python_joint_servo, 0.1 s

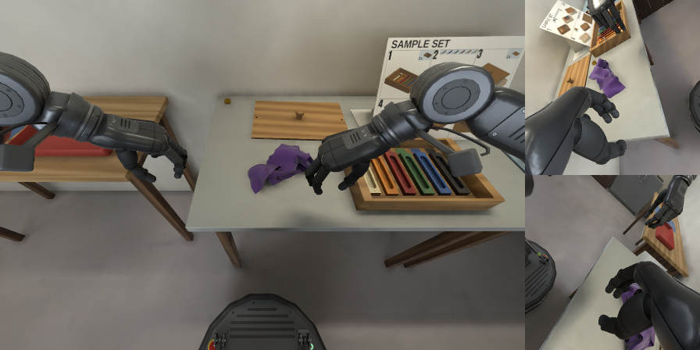R joints 97 59 -74 120 114 -71 -31, 384 -142 133, 0 -1 -100, -3 100 -1, 35, tips 15 22 125, 24 72 126, 6 72 126, -10 40 66, -22 39 59. L joints 70 63 -37 122 102 -83 -14, 401 203 152, 0 0 -100, -35 94 0, 35, tips 15 -22 125, 24 -72 125, 6 -72 125, -10 -41 66, -21 -39 59. Torso joints 177. Base. Head 0 43. Camera 160 1 469, 60 0 -80, 0 -100 0
right.servo_j([1.692, 1.033, -1.289, 2.102, 1.988, -1.238, -0.539])
right.gripper.move(0.035)
right.move_thumb(0.015, 0.022, 0.125)
right.move_index(0.024, 0.072, 0.126)
right.move_middle(0.006, 0.072, 0.126)
right.move_ring(-0.010, 0.040, 0.066)
right.move_little(-0.022, 0.039, 0.059)
left.servo_j([1.223, 1.092, -0.643, 2.136, 1.778, -1.450, -0.239])
left.gripper.move(0.035)
left.move_thumb(0.015, -0.022, 0.125)
left.move_index(0.024, -0.072, 0.125)
left.move_middle(0.006, -0.072, 0.125)
left.move_ring(-0.010, -0.041, 0.066)
left.move_little(-0.021, -0.039, 0.059)
torso.move(0.177)
base.move(0.000, 0.000, 0.000)
head.move(-0.001, 0.752)

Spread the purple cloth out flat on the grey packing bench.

right.move_index(0.024, 0.071, 0.126)
right.move_little(-0.021, 0.039, 0.059)
left.gripper.move(0.036)
left.move_thumb(0.015, -0.021, 0.125)
left.move_index(0.024, -0.073, 0.125)
left.move_ring(-0.010, -0.041, 0.065)
left.move_little(-0.021, -0.039, 0.060)
head.move(-0.004, 0.752)
